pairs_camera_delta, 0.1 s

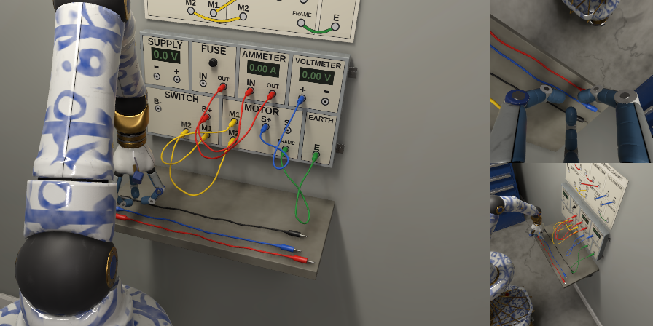R -243 88 1041, -5 88 48, -98 -15 16, 22, tips 0 -19 133, 17 9 132, -17 9 132. Base. Camera 1456, 5 -88 -47

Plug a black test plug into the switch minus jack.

position x=-25 y=-13 z=+38 rotation rx=+0.3 ry=-5.7 rz=-3.1 grip=+1 index index_x=+0 index_y=+0 index_z=+0 middle middle_x=+0 middle_y=+0 middle_z=+0 | base forward=+0 left=+0 turn_left=+0.0
